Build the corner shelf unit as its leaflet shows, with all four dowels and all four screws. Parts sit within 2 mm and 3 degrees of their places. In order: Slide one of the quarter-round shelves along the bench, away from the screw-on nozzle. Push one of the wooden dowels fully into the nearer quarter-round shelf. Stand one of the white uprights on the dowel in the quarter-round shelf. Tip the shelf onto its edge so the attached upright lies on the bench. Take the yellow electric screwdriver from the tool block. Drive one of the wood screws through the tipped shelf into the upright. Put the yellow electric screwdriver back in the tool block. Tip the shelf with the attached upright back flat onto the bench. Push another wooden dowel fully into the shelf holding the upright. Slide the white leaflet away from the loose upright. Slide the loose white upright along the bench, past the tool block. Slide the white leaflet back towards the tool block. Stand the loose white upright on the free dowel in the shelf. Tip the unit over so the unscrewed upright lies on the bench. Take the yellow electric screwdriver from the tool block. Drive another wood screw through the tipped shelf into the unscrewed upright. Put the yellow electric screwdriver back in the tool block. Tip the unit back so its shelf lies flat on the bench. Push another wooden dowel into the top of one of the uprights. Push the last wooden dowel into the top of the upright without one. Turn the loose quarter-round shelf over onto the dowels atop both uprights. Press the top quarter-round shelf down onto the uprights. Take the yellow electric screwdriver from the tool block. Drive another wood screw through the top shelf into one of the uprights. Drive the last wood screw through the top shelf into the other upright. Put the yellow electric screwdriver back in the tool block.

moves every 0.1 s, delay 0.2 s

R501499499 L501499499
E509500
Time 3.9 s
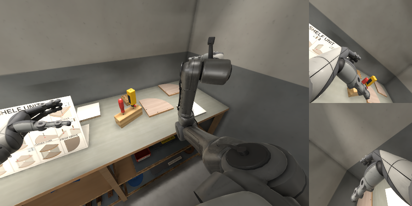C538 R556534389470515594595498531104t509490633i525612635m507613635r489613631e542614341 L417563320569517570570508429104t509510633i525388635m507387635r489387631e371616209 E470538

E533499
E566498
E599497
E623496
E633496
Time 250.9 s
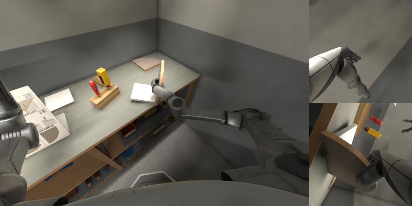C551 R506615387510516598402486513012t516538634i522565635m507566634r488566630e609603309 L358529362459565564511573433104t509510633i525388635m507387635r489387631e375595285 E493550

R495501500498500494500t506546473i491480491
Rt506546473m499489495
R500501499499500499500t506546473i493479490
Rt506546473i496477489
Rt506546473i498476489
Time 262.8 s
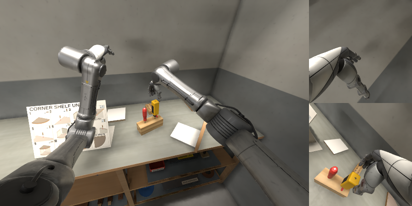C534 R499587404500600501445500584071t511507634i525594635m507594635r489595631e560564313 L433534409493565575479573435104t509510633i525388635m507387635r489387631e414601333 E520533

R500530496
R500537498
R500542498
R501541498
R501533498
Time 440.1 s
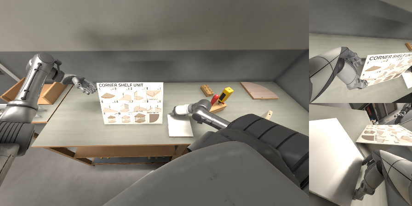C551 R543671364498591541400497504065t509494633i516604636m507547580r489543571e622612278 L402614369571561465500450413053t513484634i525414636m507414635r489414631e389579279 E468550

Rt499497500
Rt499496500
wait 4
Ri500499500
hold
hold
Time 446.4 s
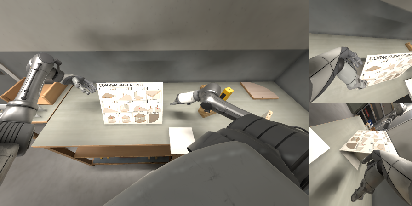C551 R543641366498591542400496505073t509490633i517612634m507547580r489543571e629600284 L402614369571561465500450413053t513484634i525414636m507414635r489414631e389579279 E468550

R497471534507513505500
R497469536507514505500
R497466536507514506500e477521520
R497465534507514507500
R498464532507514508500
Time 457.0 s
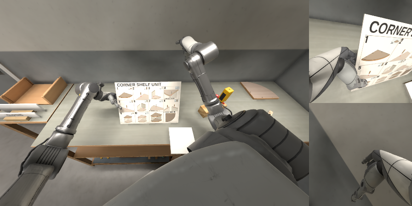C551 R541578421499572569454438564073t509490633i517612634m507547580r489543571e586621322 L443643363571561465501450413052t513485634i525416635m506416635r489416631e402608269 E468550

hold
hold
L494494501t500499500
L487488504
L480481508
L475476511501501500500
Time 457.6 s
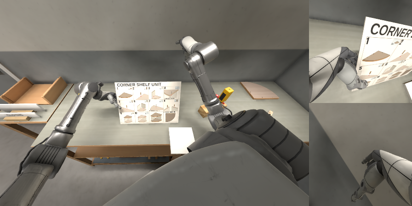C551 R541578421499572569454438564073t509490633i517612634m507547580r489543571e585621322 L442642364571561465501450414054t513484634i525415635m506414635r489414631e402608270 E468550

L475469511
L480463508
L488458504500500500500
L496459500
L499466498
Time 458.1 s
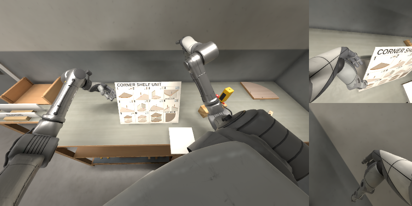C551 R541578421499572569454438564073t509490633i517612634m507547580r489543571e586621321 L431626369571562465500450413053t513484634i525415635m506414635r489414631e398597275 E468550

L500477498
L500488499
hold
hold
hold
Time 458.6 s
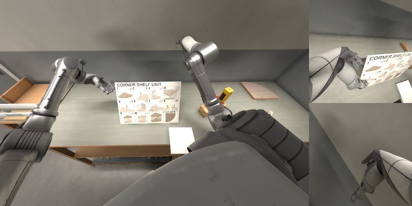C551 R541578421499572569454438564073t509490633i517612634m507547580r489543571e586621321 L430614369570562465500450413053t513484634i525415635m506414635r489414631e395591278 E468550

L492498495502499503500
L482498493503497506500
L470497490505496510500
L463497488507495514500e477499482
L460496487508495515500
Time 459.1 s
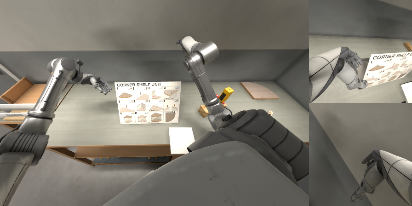C551 R541578421499572569454438564073t509490633i517612634m507547580r489543571e586621321 L423614368566569470507454411053t513484634i525415635m506414635r489414631e391592274 E468550

L460496487508495515500
L461494486508495516500
L462493485508494516500
L463491484508494515500
L465489482508495515500
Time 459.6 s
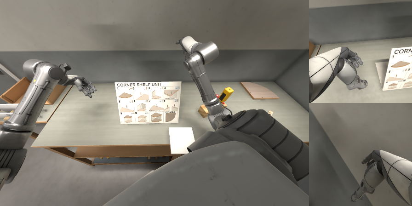C551 R541578421499572569454438564073t509490633i517612634m507547580r489543571e586621321 L403613363547587486526471408053t513484634i525415635m506414635r489414631e381592264 E468550

L466487481508496516500
L467486481508496516500
L469484480507495516500
L471482478508495516500
L474481477508496516500
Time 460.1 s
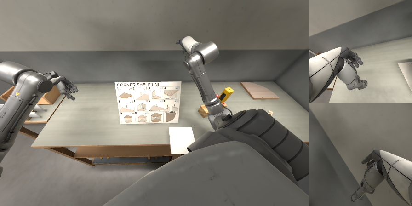C551 R541578421499572569454438564073t509490633i517612634m507547580r489543571e586621322 L384607354520598503540495408053t513484634i525415635m506414635r489414631e371593250 E468550

L477479476508496515500
L479477475508497515500
L481476474508497516500
L483476474508497516500
L484476474507497515500
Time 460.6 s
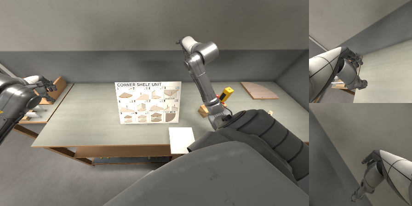C551 R541578421499572569454438564073t509490633i517612634m507547580r489543571e586621322 L369596343490598519544521413053t513484634i525415635m506414635r489414631e364592236 E468550

L487480479506497512500
L491486484504498509500
L495492492502499505500e497496493
Le498496498
hold
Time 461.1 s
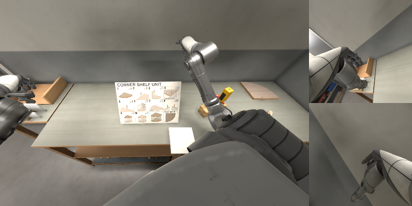C551 R541578421499572569454438564073t509490633i517612634m507547580r489543571e586621322 L362585333468590528541540418053t513484634i525415635m506414635r489414631e360591225 E468550

L501500499
hold
hold
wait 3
B498502498
B494508490
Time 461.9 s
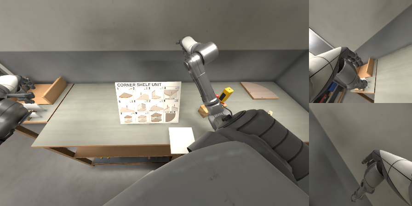C551 R541578421499572569454438564073t509490633i517612634m507547580r489543571e586621322 L362585333468590528541540418053t513484634i525415635m506414635r489414631e360590224 E468550

B487517479
L500499495 B480526468
B474535459
B469542451
B465547445
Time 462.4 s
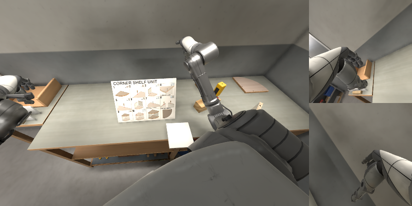C551 R541579420499572569454438564073t509490633i517612634m507547580r489543571e585621324 L362585332467590528541540418053t513484634i525415635m506414635r489414631e360590222 E468550

B463551440
B462554436
B461555435
B462554437
B464551440
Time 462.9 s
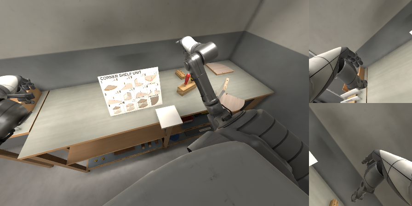C551 R541578421499572569454438564073t509490633i517612634m507547580r489543571e584621327 L362585333467590528541540418053t513484634i525415635m506414635r489414631e361590223 E468550

B467546445
B470540453
B476532461
B482524470
B488515482
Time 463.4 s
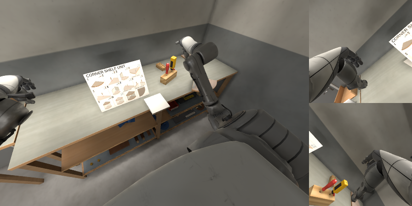C551 R541578422499572570454438564073t509490633i517612634m507547580r489543571e586621323 L362586333468590528541541418053t513484634i525415635m506414635r489414631e360590225 E468550

B495507492
hold
hold
hold
hold
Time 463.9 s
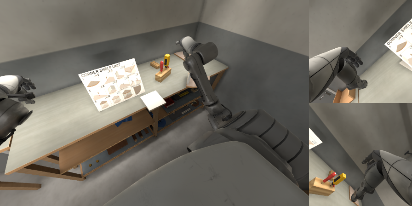C551 R541578422499572569454438564073t509490633i517612634m507547580r489543571e586621322 L362586333468590528541540418053t513484634i525415635m506414635r489414631e360590224 E468550

hold
hold
hold
hold
hold
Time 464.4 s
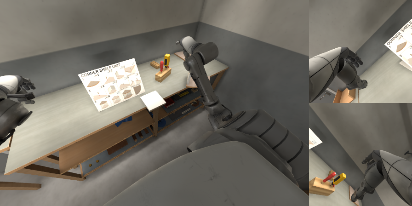C551 R541578421499572569454438564073t509490633i517612634m507547580r489543571e586621322 L362585333467590528541541418053t513484634i525415635m506414635r489414631e360590224 E468550

hold
Ri501500500m500500504r500500501
Ri504500500m499502521r500499514
Ri507500500m498524544r499509540
Ri507502500m500557548r497548557
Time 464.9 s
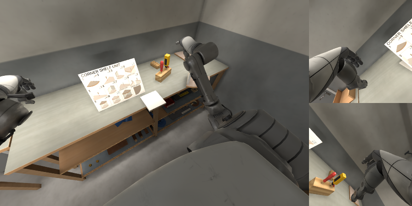C551 R541578421499572569454438564072t509490633i518610635m506546587r489542575e586621322 L362585333467590528541540418053t513484634i525415635m506414635r489414631e360590224 E468550

Rm501560532r498567544
Rm502537512r501559519
Rm501518500r502526501
Rr501510499
R500500497t501505501i500499500m500499499r500500499
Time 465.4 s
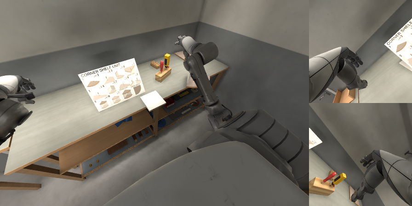C551 R541578421499572569454438564103t509490633i525612635m507607636r488607632e586621322 L362586333468590528541540418053t513484634i525415635m506414635r489414631e360590223 E468550

R497505492502499502500t501508501i500495500m500492500r500496499
R494512486504498504500t502511501i500492500m500489500r500491500
R490521477507497507500t502511500i500491500m500489500r500490500
R486529470510496509500t502511500i500490500m500489500r500489500
R484534464511495511500t502511500i500490500m500489500r500489500
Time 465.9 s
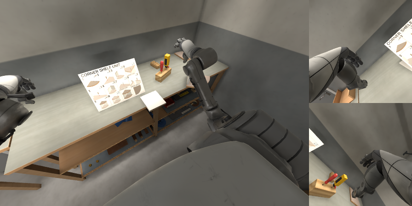C551 R538583416494568573456432559084t511502634i525604635m507600635r489602631e583628312 L362586333468590528541540418053t513484634i525415635m506414635r489414631e360590223 E468550

R483536463511494512500t502511500i500489500m500489500r500489500
R482537463512494512500t502511500i500489500m500489500r500489500
R482538463512494511500t501509500i500489500m500495500r500494500
R483537464512494511500t500502500i500495500m500495500r500495500
R483537464512494512500t500502500i500495500r500496500
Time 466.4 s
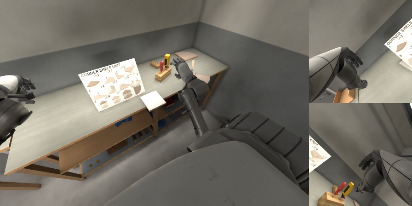C551 R528602398474548584467414539051t513518634i525587635m507584635r489586631e573644275 L362586333468590528541540418053t513484634i525415635m506414635r489414631e360590224 E468550

R482539464511494512500t500503500m500498500
R482539464511494512500t501520497i499489499m500495499
R483539465511494512500t500501500i500498500m500499500
R483541467511494511500
R484544471510494510500m500502501
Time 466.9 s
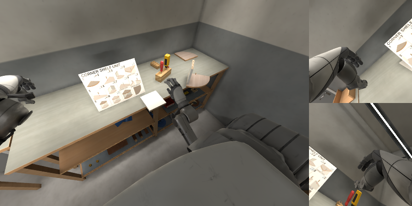C551 R519618381459524588483403519034t515528633i524578635m507580635r489582631e572644253 L362586333468590528541540418053t513484634i525415635m506414635r489414631e360590224 E468550

R484547476509495509500
R486550483507496507500e507501517
R488552491505496505500i500501500e513501530
R492553499502497503500e509502537
R494553506e496505535
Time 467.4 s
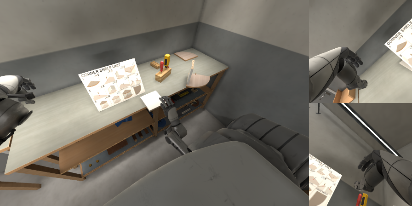C551 R511642368451502587498400501044t514520634i525581635m507581636r489582631e575642250 L362586333468590528541540418053t513484634i525415635m506414635r489414631e360590224 E468550

R495551508e486506532
R495546508500500499500e482506530
R497535506
R498523504
R499512502
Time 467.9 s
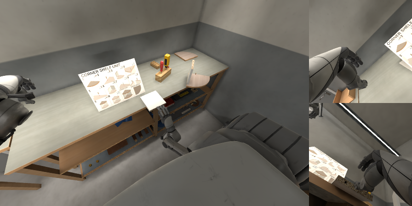C551 R507668370449499586500400499045t514520634i525581635m507581636r489582631e572645267 L362586333468590528541540418053t513484634i525415635m506414635r489414631e360590224 E468550

hold
hold
hold
hold
hold
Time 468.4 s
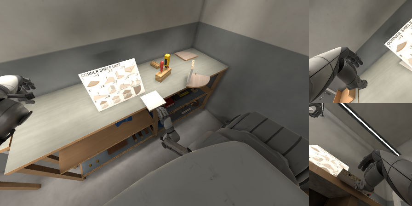C551 R507672371449500586500400500045t514520634i525581635m507581636r489582631e568645271 L362586333468590528541540418053t513484634i525415635m506414635r489414631e360590224 E468550

hold
R502500500
hold
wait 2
R497499506
R493499513
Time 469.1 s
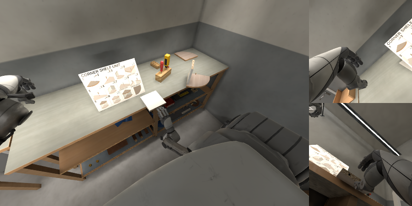C551 R507673371449500586500400500045t514520634i525581635m507581636r489582631e568645271 L362586333468590528541540418053t513484634i525415635m506414635r489414631e360590224 E468550

R489499519500499501500
R488500523
R487500524
R488499521
R489499517
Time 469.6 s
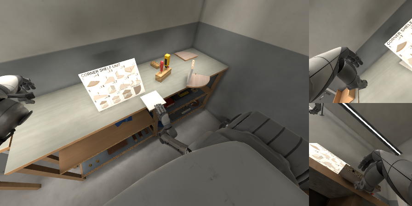C551 R502673380448499586501400500045t514520634i525581635m507581636r489582631e564646279 L362586333468590528541540418053t513484634i525415635m506414635r489414631e360590224 E468550

R492499514
R496499508
hold
hold
hold
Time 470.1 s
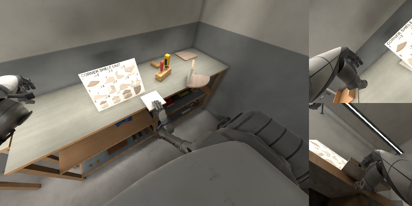C551 R498673388448499586501400500045t514520634i525581635m507581636r489582631e557645287 L362586333468590528541540418053t513484634i525415635m506414635r489414631e360590224 E468550

hold
Rt500502500i500499500m500498500r500498500
Rt501505500i500495500m500495500r500495500
Rm500495500r500495500
Rt501504500i500495500m500495500r500495500
Rt501504500i500495500m500495500r500495500
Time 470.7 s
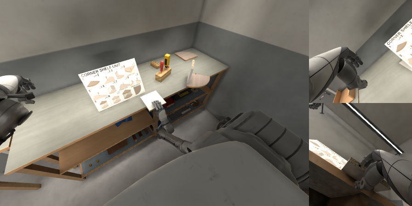C551 R498673388448500586501400500037t514524634i525578635m507577636r489578631e557645287 L362586333468590528541540418053t513484634i525415635m506414635r489414631e360590224 E468550

Ri500495500m500495500r500495500
Rt501503500i500495500m500494500r500495500
Rt501503500i500495500m500494500r500495500
Rt501503500i500495500m500494500r500495500
Rt501503500i500495500m500494500r500495500
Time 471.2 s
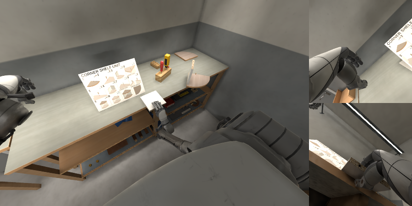C551 R498673388448500586501400500025t515529634i525570635m506569636r489570631e557645287 L362586333468590528541540418053t513484634i525415635m506414635r489414631e360590224 E468550

Rt501504500i500495500m500494500r500495500
Ri500495500m500499499r500495500
Rt501504500i500495500r500495500
Rt501504500i500500499r500500499
Rt501509498i499494498m500494499r500497499
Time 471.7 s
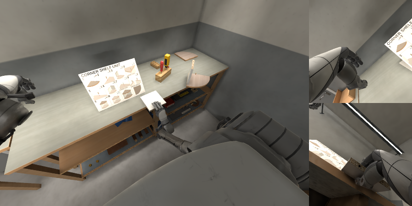C551 R498672388448499586501400500016t516533634i525565636m507565636r489565632e557645287 L362586333468590528541540418053t513484634i525415635m506414635r489414631e360590224 E468550

Rt502520493i498487495m500491497r500495498
Rt503529488i497481493m499488496
Rt503528488r500494498
Rt503529489i498482493m499489496
Rt503528488
Rt503528488
R500499499t503529488
R501491499t502529488
R501481499t502529488
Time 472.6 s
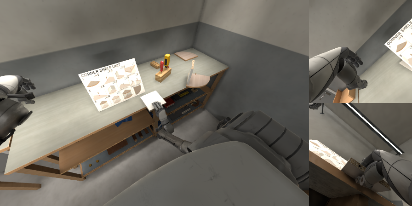C551 R498672388448499586500400499012t516535634i525563635m506564636r489564632e557645287 L362586333468590528541540418053t513484634i525415635m506414635r489414631e360590224 E468550

R502467498t503530488i497484493
R502455496t503530488i497483493
R503448495500500499500t502529488
R503444497498500498500t502529488
R500443501494500496500t502529488
